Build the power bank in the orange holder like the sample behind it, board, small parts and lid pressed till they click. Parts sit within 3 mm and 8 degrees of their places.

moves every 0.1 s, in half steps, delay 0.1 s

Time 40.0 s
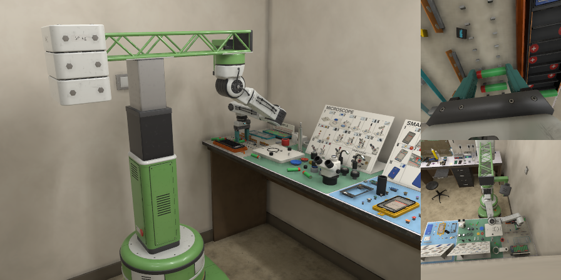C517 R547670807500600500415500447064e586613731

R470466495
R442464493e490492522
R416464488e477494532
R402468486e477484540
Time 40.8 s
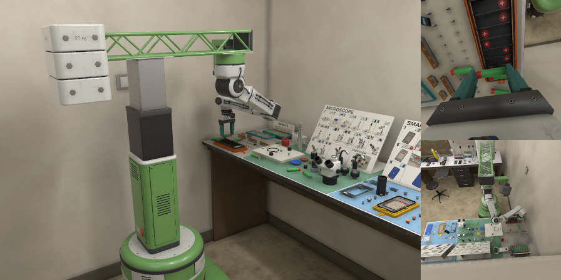C517 R520658804501600500415500447064e579608743

R488506498
hold
hold
R500510500
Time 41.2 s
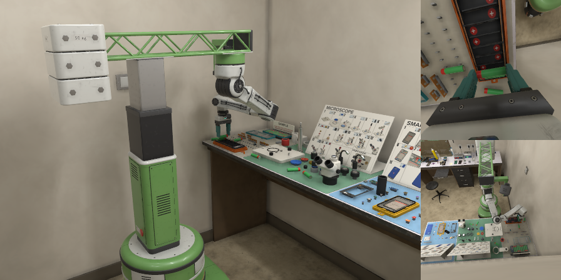C517 R518659804500600500415500447064e578609743

R500522500
R500526500
R502522500
R500516500
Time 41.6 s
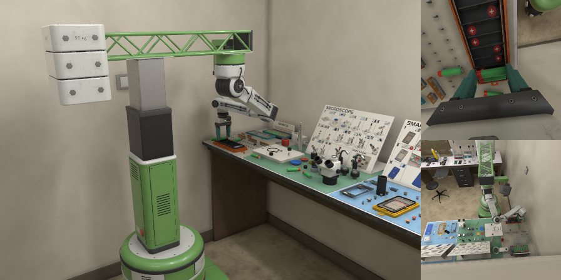C517 R518664804500600500415500447064e577611742

R500512500500500500510
R500506498500500500508
hold
hold
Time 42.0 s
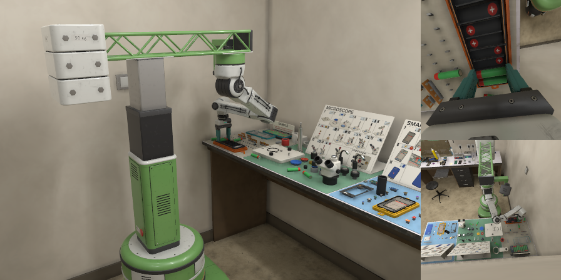C517 R518666804500600500415500447070e577612742

hold
hold
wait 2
R500488500
R504476498
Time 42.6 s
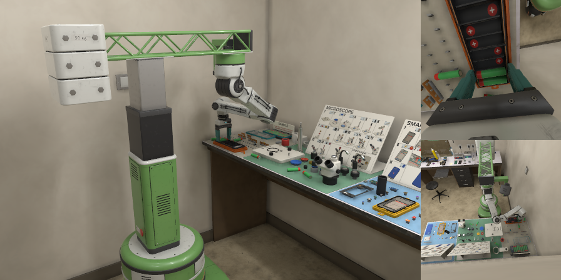C517 R518666803500600500415500447072e577612742

R520474482500494500500
R543478465500488500507e545490465
R567486445500484500500e563490439
R585492432500480500500e572492415
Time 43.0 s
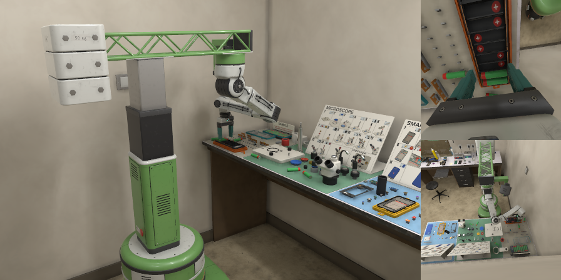C517 R524661798500600500418500442072e586610735

R596496422500476500500e572490401
R596498420500474500500e568486395
R596500422498476500500e562480393
R598500422498476500500
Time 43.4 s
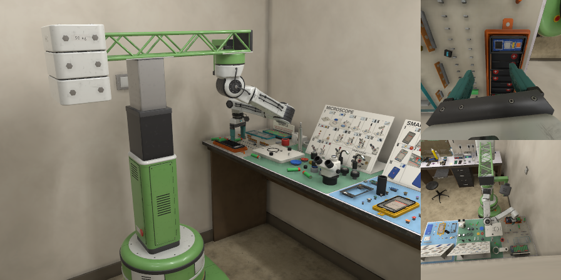C517 R544660782500600501430501429079e600607712

R596500420498476500500
R592498418500474500500
R588498414500474500500
R586498410498476500500
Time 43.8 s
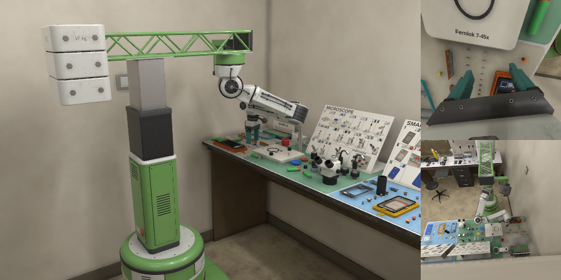C517 R564660764500600501444500417079e608601686

R580498406498476498500e512452380
R576498404500474498500e503448378
R570498399500474500500
R566498395498474500500
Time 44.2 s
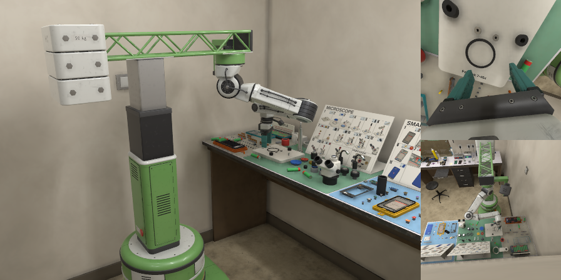C517 R581660744500600501461501408079e608591659

R560498391498474500500
R556498391500476500500
R550498387500476500500
R544500385500474500500
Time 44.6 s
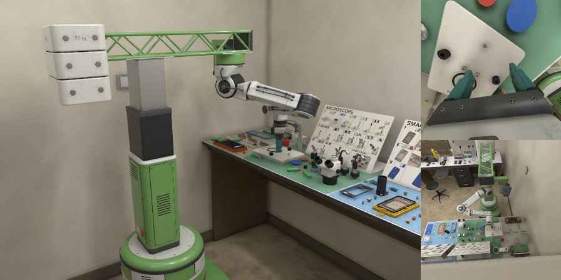C517 R594660720500600500479500402079e600579634

R540500383500474500500
R536498383500476500500
R534498383498476500500
R532498383498476500500
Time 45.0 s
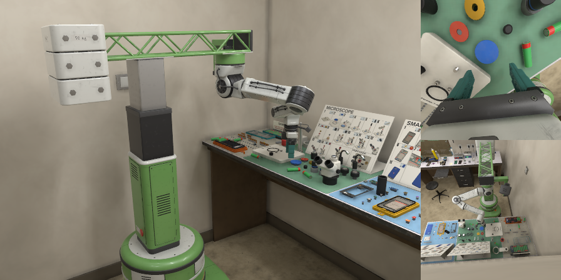C517 R602659695500600501497501400079e585567615

R532500381500476500500
R532500383500476500500
R530502397500478500500
R524508416500482500500
